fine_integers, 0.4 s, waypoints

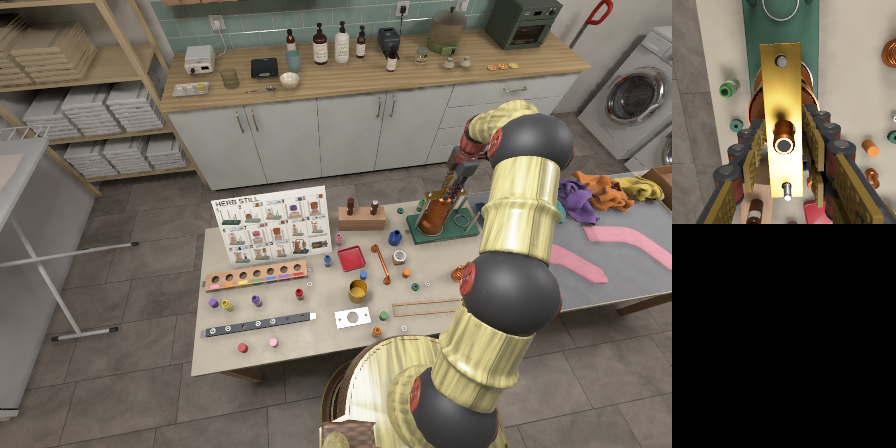R 699 -250 1076, 0 1 -100, -99 -13 0, 33. Base. Camera 49 186 1895, 53 -2 -84, -3 -100 0
69935,-24971,107555,-23591,20716,125,3342,0,0,0

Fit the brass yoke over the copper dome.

69951,-25002,107098,-23592,20718,147,4562,1,-7,-1
